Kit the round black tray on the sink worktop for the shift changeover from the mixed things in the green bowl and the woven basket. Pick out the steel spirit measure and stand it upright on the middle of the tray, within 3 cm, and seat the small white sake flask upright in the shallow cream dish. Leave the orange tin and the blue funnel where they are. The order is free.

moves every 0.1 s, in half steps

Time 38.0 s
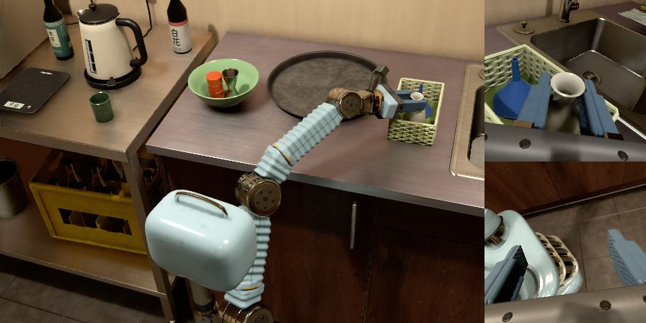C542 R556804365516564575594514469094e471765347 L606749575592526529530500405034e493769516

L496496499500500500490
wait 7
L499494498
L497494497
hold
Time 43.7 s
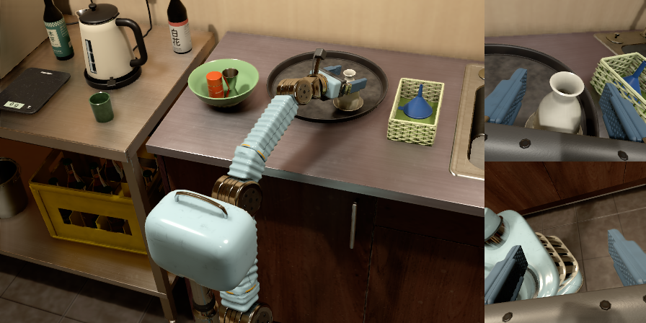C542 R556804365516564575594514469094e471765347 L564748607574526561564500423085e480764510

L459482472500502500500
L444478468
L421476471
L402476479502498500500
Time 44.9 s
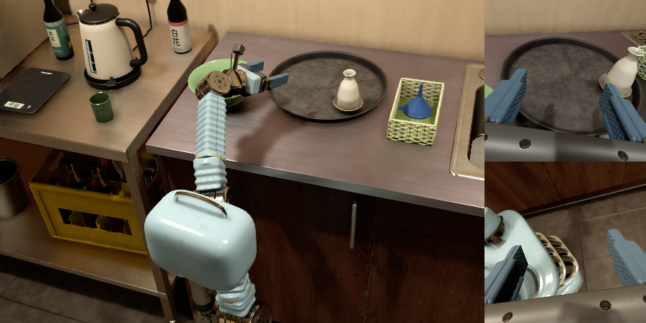C542 R556804365516564575594514469094e471765347 L507739607570528566568502427085e467761498

L393496536500492500500
L392498538500492500500
L392504538498494500500
L401508536498494501500
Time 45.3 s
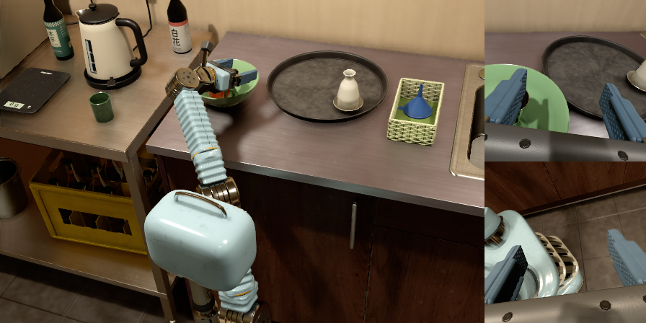C542 R556804365516564575594514469094e471765347 L486739614567528569571501430085e469764509

L413514535500494502500
L428518532500494500500
L447514524499496498500
L463510516
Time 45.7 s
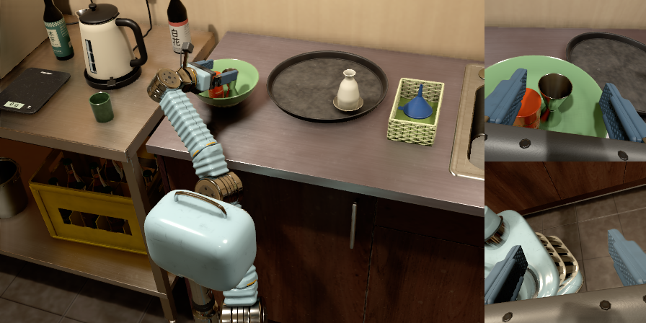C542 R556804365516564575594514469094e471765347 L474742620565529570573501432085e468772523

L482506508
hold
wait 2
L499496498
L501498502
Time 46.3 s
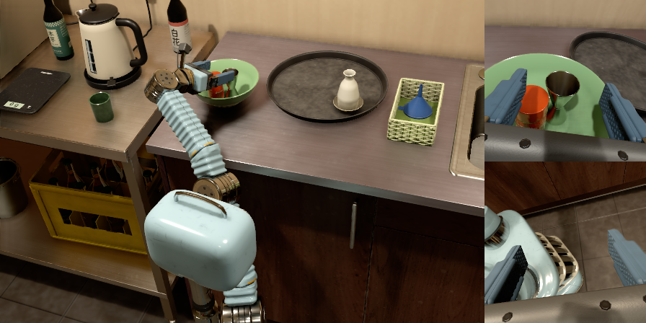C542 R556804365516564575594514469094e471765347 L471743621565529570574500432085e467773525

L510500511
L520508521
L526514527
L528518529
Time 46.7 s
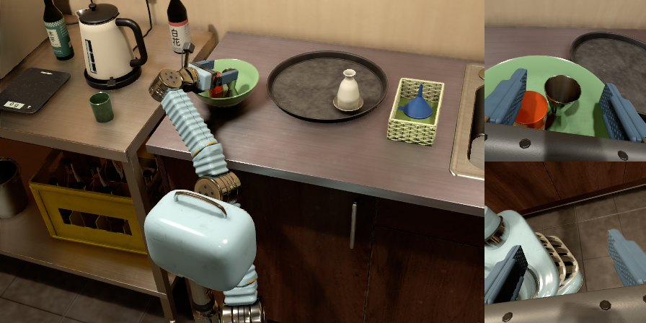C542 R556804365516564575594514468094e471765347 L475745625565529571574500432085e468775526

L524518526
L518516519
L513512513500498500500
L508508508
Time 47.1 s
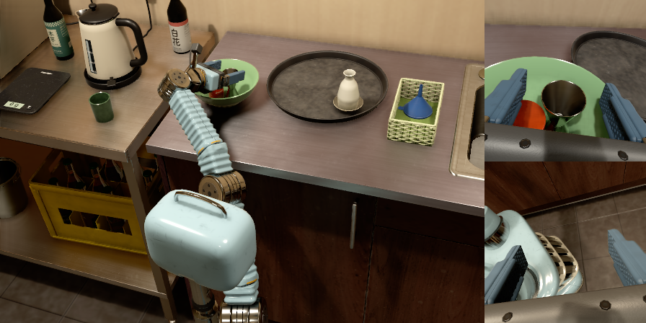C542 R556804365516564575594514468094e471765347 L479749629564529571574500433085e471775527

hold
hold
hold
L499496498500500500460
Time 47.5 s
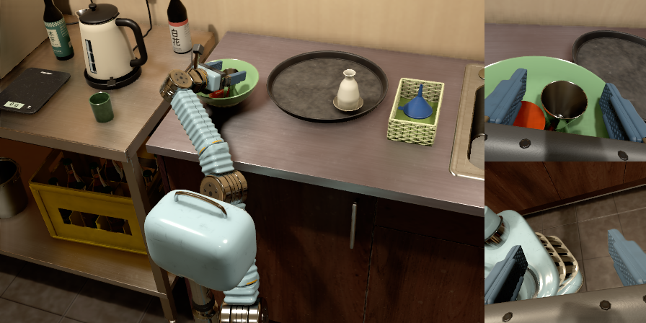C542 R556804365516564575594514469094e471765347 L479750630564529571574500433085e471775527

L499496498500500500460
L500496498500500500460
L500498498500500500460
L500498498500500500460
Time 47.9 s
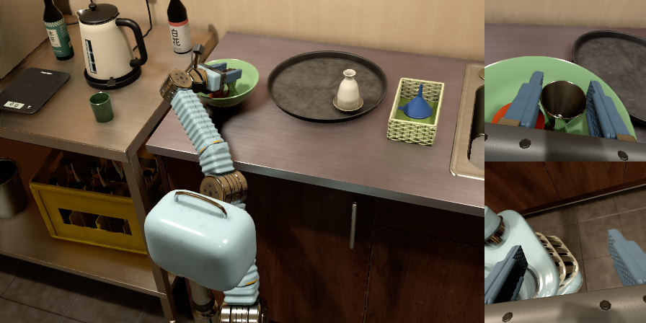C542 R556804365516564575594514469094e471765347 L479750630564529571574500433050e471775527

L499498498500500500490
L498498500500500500490
L498498500500500500490
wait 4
L500484500503500497500
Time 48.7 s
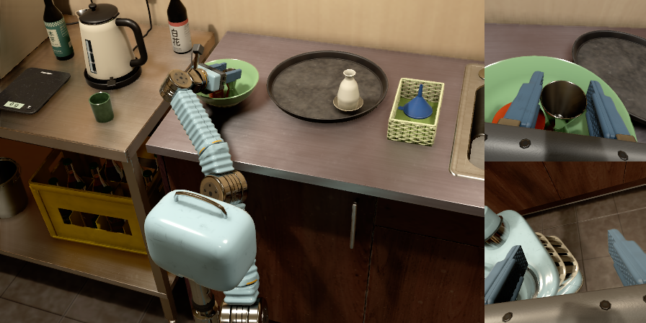C542 R556804365516564575594514469094e471765347 L479750630564529571574500433050e471775527

L502468499505500495500
L510450494508500492500
L520438486511498490500
L529424474510494492500
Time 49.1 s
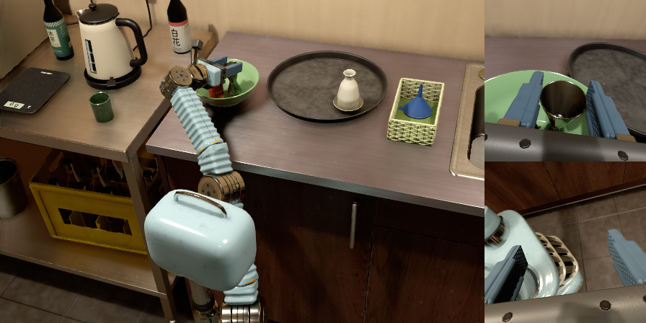C542 R556804365516564575594514469094e471765347 L481743629565523572574500433050e470775527

L538416464507492496500
L545422457504490499500
L553434459502490500500
L565452462498492501500
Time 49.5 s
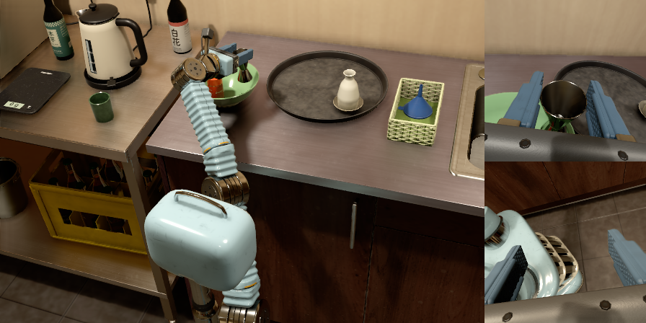C542 R556804365516564575594514468094e471765347 L490728622560520577579501438050e473770520

L579470472495494503500
L596492484493496502500
L609504493495498503500
L616516505
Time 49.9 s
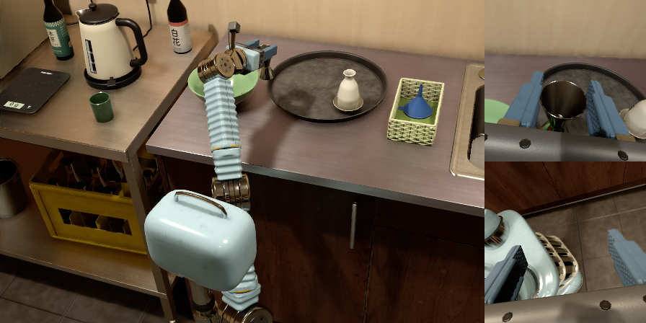C542 R556804365516564575594514468094e471765347 L508726619557524578581500441050e477766515

L616522514498500501500
L611530525500502500500
L610534531502502499500
L603538535503500497500
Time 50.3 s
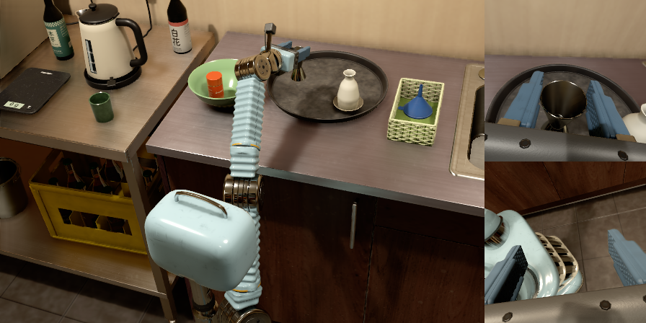C542 R556804365516564575594514468094e471765347 L532732623558524578580500440050e486768517

L596540537503500497500
L581546538
L560544533500500502500
L538536522497500503500
